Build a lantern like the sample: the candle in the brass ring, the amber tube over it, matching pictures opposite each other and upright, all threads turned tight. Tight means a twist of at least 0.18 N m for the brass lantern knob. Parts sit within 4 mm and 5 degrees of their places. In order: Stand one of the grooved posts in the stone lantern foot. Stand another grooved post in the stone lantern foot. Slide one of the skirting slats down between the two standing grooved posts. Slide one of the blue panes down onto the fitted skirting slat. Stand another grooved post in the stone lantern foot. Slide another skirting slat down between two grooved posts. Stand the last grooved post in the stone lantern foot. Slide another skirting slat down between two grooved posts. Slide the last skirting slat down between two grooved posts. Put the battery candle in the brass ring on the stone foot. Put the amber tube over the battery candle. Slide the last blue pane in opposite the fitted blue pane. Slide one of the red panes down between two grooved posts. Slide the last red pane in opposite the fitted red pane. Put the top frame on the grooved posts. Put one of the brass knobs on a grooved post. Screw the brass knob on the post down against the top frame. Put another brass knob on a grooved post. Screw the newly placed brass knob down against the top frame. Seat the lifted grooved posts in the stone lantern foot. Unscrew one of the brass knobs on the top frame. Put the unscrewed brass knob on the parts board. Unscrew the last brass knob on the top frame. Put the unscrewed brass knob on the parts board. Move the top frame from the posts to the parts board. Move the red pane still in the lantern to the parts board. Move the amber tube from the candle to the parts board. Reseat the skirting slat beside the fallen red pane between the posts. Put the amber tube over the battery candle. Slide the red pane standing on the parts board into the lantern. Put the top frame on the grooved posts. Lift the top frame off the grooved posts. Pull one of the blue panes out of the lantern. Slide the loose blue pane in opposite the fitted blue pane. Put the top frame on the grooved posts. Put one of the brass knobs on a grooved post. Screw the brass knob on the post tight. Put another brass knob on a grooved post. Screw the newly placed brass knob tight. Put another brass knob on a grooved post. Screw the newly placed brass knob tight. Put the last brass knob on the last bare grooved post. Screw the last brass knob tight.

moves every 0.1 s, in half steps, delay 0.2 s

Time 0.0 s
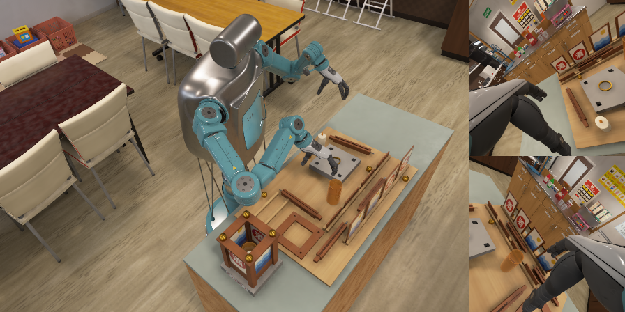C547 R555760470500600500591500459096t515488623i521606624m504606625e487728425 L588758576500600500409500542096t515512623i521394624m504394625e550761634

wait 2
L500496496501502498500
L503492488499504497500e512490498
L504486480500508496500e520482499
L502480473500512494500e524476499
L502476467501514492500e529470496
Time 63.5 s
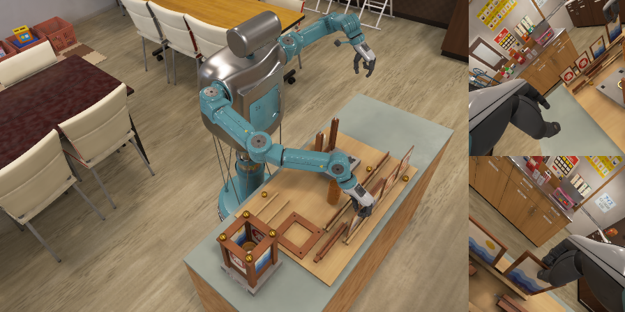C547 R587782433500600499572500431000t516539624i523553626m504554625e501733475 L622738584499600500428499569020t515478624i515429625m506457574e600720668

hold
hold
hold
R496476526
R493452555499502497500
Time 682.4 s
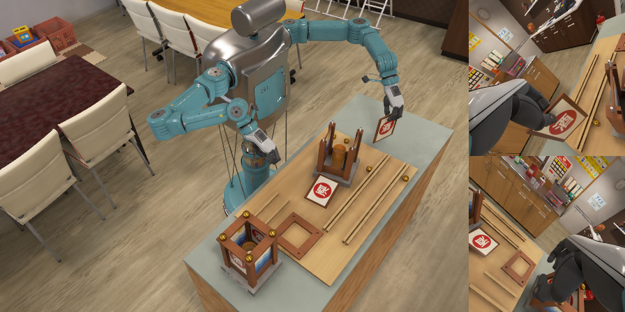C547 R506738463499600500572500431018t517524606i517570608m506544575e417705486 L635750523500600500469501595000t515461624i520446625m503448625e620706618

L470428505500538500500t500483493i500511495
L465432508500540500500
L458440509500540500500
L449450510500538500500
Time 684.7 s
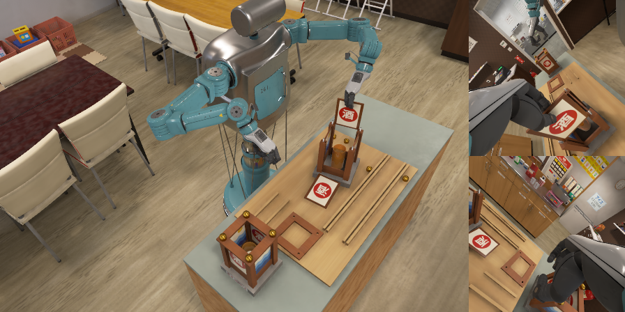C547 R506738463499600500572500431018t517524607i517570608m506544575e417705486 L596738531501600498556501583000t515462624i521447625m503448625e621705620

hold
hold
L500500500t499483493i499510496
hold
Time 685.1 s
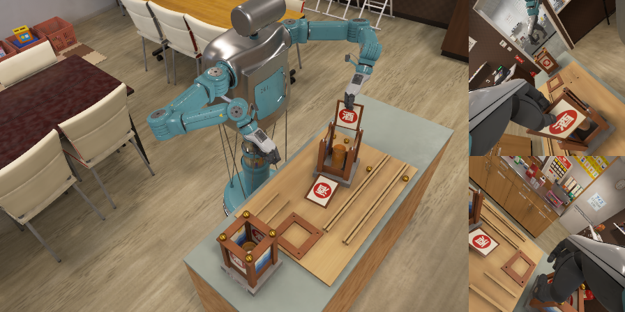C547 R506738463499600500572500431018t517524607i517570608m506544575e417705486 L596739531501600498556501583000t515462624i521447625m503448625e621706620

hold
L500530500
L500560500e502522507
L500578500e501530509
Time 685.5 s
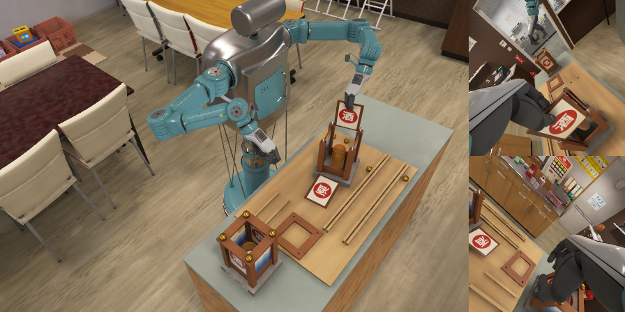C547 R506738463499600500572500431018t517524607i517570608m506544575e417705486 L596740531501600498556502583000t515461624i520446625m503448625e621706620

L500580500e500532506
L499582502
L501582503
L502570501
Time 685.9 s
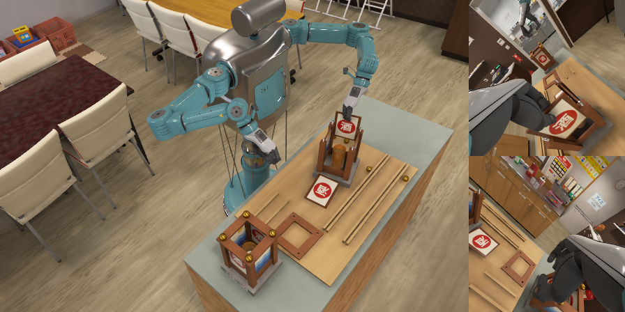C547 R506738463499600500572500431018t517524607i517570608m506544575e417705486 L596757531501600498556501583000t515461624i520446625m503448625e621712621

L500556500
L500542500
L500532500
L500518500
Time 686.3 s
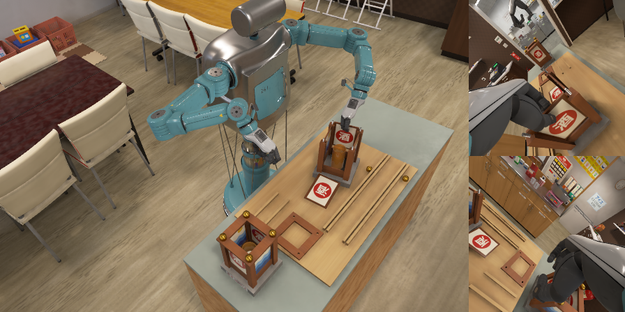C547 R506738463499600500572500431018t517524607i517570608m506544575e417705486 L596771531500600498556501583000t515461624i520446625m503448625e620719622

L500506500
hold
hold
hold
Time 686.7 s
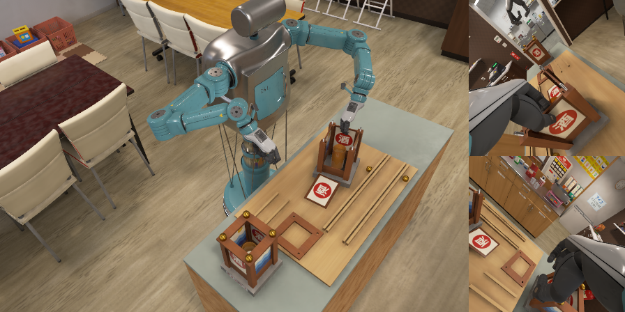C547 R506738463499600500572500431018t517524607i517570608m506544575e417705486 L596774531501600498556501583000t515461624i520446625m503448625e620722622

hold
Lt499491497i500506498m501504498
Lt500499500i500501500m500501500
Lt500501500i500499500m500499500
Lt500501500i500498500m500498500
Lt500502500i500498500m500498500
Li500497500m500497500
Lt500508500i500492500m500490500
Lt500506500
hold
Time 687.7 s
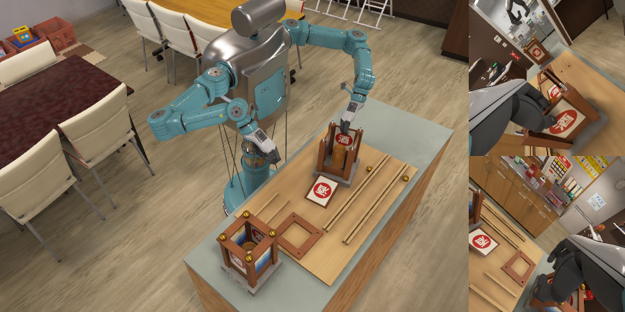C547 R506738463499600500572500431018t517524607i517570608m506544575e417705486 L596774531501600498556501583007t515465624i520443625m503444626e620722622

hold
Li501499500
hold
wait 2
Rt500499501i500502501
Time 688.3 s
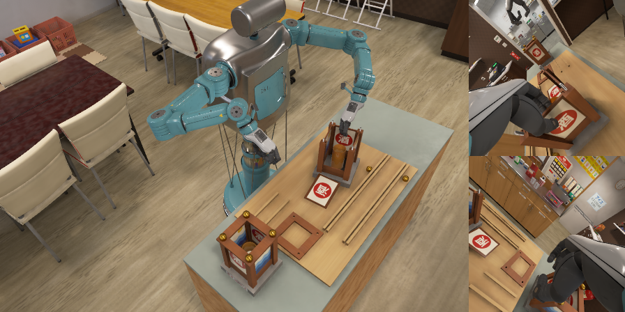C547 R506738463499600500572500431018t517524607i517570608m506544575e417705486 L596774531501600498556501583020t515471624i521436625m504435626e620722622

Rt500491509i499514505m499503510
Rt500472514i500536507m498523532
Rt499454508i502547502m498561539
Rt497453494i505542494m499575524
Rt497465486i505525492m500566501
Rt497482488i503513494
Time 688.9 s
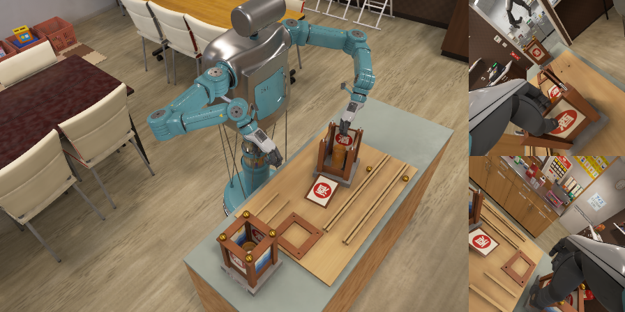C547 R506738463499600500572500431070t517499620i516603616m504564607e417705486 L596774531501600498556501583020t515471624i521436625m504435626e620722622

Rt500493493
hold
R511512504t501506506i500496504m500495505 L500486500499498502500
R532536511503498497500t501512510i500490509m500489510 L501456503
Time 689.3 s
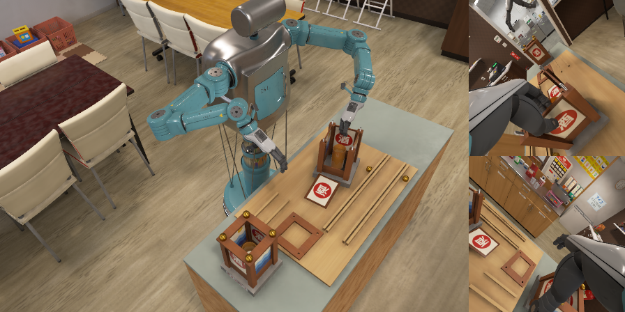C547 R506738463499600500572500431096t514464607i521629607m504629608e417705486 L596774531501600498556501583020t515471624i521436625m504435626e620722622

R555560519504496495500i500488510m500489510 L509438514500490500500
R568574523506496496500t500510506i500489508 L521448534500478500500e510464547
R573578527506496496500m500494503 L529466552500468500500
R573578527505496493500t500499500i500498501m500498500 L533474558502462501500
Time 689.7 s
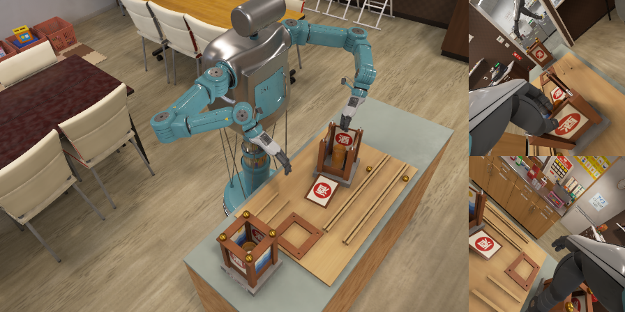C547 R512745465501600502573500431096t515473615i521622615m504621616e421707483 L597766533500600498553502585020t515471624i521436625m504435626e620718624

R573580527505496493500t500492495i500499501m500498501 L533474558501462503500
R574582525507496494500t500498498m500499501 L531474557499462502500
R574580525507494494500t500502501 L531476557500462500500
R574580525505494493500t500504502 L533476558502462501500
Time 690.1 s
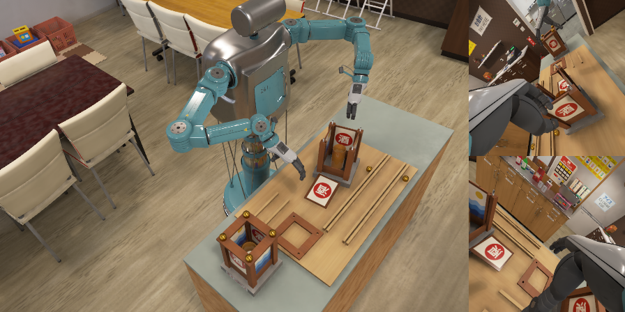C547 R528762471504600506575501434096t515475616i521616618m504617619e434714476 L603760544500600498529502596020t515471624i521436625m504435626e621713639

R573580527505496493500t500503502e567548494 L533474558502464501500
R573580527505496493500t500504502i500497501m500498501e569546499 L533474558502464501500
R574580525505496493500t500499499i500500499m499500500 L533474558502462501500
R574580525507496494500t502501500i500500499 L531476557502462501500
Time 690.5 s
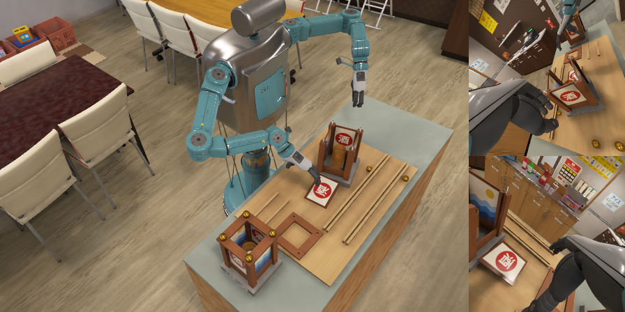C547 R544779477508599511577501437096t515477617i521615619m504616620e449725474 L610754557500600498502502600020t515471624i521436625m504435626e619710653

R568578524507496494500t502500500i500502499m500501500 L531476557502462501500
R555574519 L534476556500462500500
R539568515501498496500 L534474556500464500500
R525562514t498500500 L531476557502464501500
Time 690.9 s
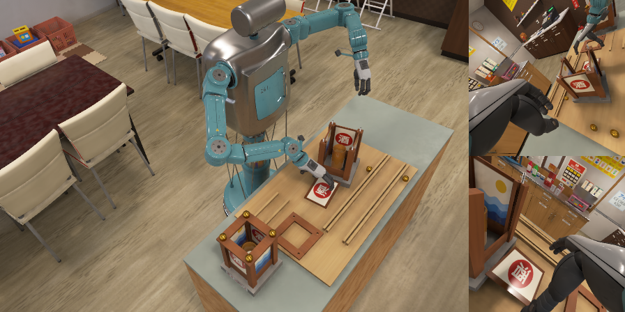C547 R560796483512598516579501439096t517479618i521614618m504615620e464736476 L617749569500600499474501596020t515471624i521436625m504435626e614707665

R513548510e518522514 L531474557502462501500
R505524504 L531474557502462501500
L531476557502464501500
L532478556500466500500
